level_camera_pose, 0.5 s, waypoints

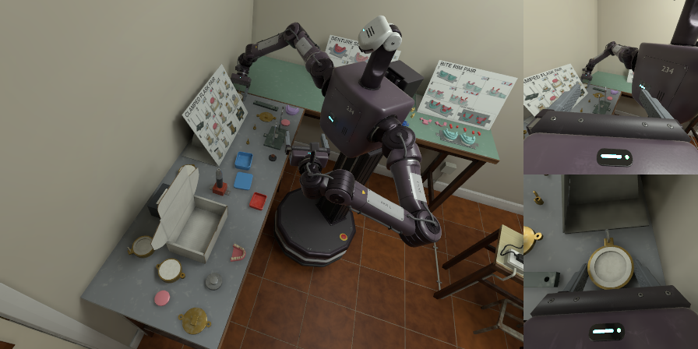R -61 1021 1377, -20 74 -64, -95 0 30, 80. L 199 650 685, 0 7 100, 100 2 0, 110. Base. Camera 1039, 7 78 62, 100 -8 0
R485755594480574436405500530080 L550662421500507600600502500110 B500500500

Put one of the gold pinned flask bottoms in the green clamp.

R485733594474574438408500539070
